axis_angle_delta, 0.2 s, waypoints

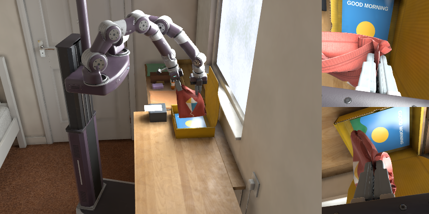R 445 125 287, 29 8 -95, -20 98 3, 6. L 554 147 260, 1 15 -99, 97 22 5, 7. Base. Camera 682 -1617 1209, -17 84 -51, 98 20 0

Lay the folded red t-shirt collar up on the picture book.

right position: 0.7 -0.3 0.0; rotation: -0.05 0.89 0.45 0.6; gripper: 0.6
left position: 0.7 -0.2 -0.1; rotation: -0.51 0.05 -0.86 0.5; gripper: 0.6
base: 0.0 0.1 0.0
